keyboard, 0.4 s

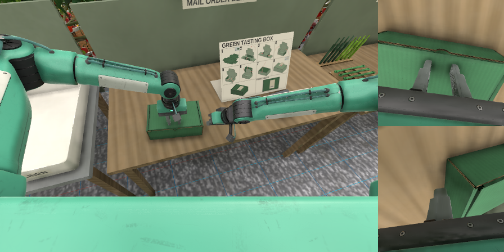R 97 589 426, -46 82 34, -88 -38 -29, 0. L -66 547 403, 0 100 0, -99 0 -11, 33. Base. Head 0 55. Camera 641, 0 82 57, 100 0 0

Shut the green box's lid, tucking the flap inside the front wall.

L> d1 f9
